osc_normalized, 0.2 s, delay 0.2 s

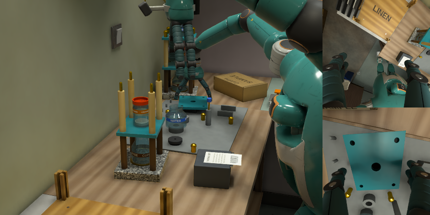R 239 -749 61, 1 1 -100, -97 25 -1, 126, tips 0 -78 144, 12 77 145, -12 77 145. L 492 187 468, 0 0 -100, 0 -100 0, 126, tips 0 75 145, 12 -74 147, -12 -74 147. Base. Camera 671 1088 703, -14 -93 -34, -99 16 -1

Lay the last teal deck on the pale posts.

[0.000, -0.002, -0.021, 0.000, 0.000, 0.000, -1.00, 0.000, 0.000, 0.000, 0.000, 0.000, 0.000, 0.000, 0.000, 0.000, 0.000, 0.000, 0.000, 0.000, 0.000, 0.000, -1.00, 0.000, 0.000, 0.000, 0.000, 0.000, 0.000, 0.000, 0.000, 0.000, 0.000, 0.000, 0.000]
